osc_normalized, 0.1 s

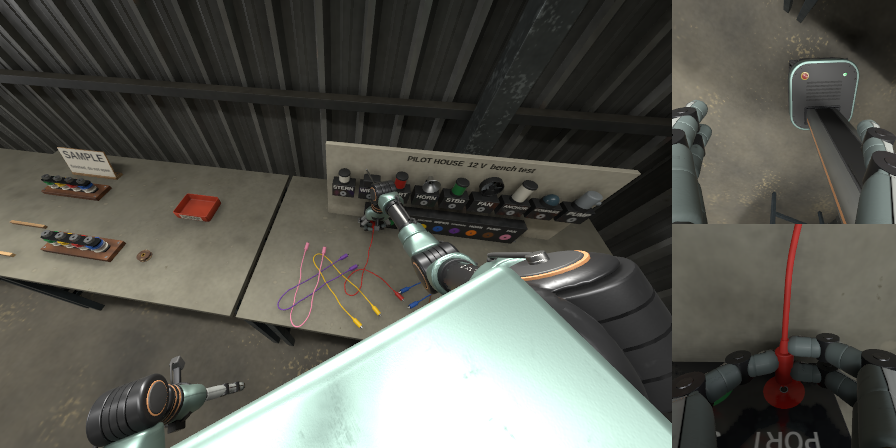R 541 -411 33, 7 -4 -100, 51 86 0, 6, tips 0 -12 129, 12 10 131, -12 11 130. L 233 248 131, 0 -1 -100, -9 -100 1, 126, tips 0 75 145, 12 -74 147, -12 -74 147. Base. Head -26 53. Camera 119 -33 798, 54 -26 -80, -44 -90 0

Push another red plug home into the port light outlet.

[0.020, -0.008, 0.004, -0.010, -0.020, -0.001, 0.99, 0.000, 0.000, 0.000, 0.000, 0.000, 0.000, 0.000, 0.000, 0.000, 0.000, 0.000, 0.000, 0.000, 0.000, 0.000, -1.00, 0.000, 0.000, 0.000, 0.000, 0.000, 0.000, 0.000, 0.000, 0.000, 0.000, 0.000, 0.000, 0.000, 0.000]
